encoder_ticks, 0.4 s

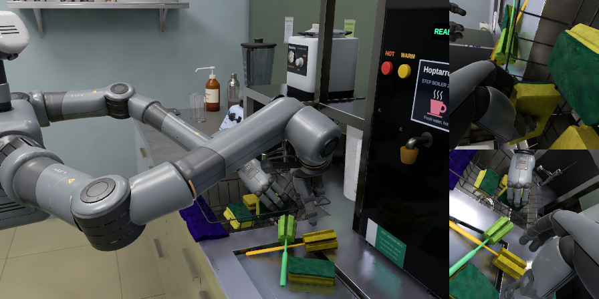R joints 41 82 -18 80 109 -80 -59, 595 -470 132, 18 -9 -98, 47 88 0, 63, tips 17 7 124, 27 86 125, 6 87 125, -13 40 66. L joints 97 14 -97 64 95 -17 -39, 679 -231 18, 62 -15 -77, 19 98 -4, 11, tips 17 -33 123, 25 -60 124, 6 -61 124, -13 -57 121. Torso joints 390. Camera 88 -1052 519, 44 84 -32, 88 -47 0
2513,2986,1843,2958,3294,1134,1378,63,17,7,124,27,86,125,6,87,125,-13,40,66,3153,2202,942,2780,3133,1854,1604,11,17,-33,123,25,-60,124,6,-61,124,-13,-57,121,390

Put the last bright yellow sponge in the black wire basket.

2514,2986,1843,2958,3293,1133,1378,63,17,7,123,27,86,125,6,87,125,-13,40,66,3150,2201,938,2778,3130,1858,1606,0,17,-40,121,25,-56,123,6,-60,124,-14,-57,121,389
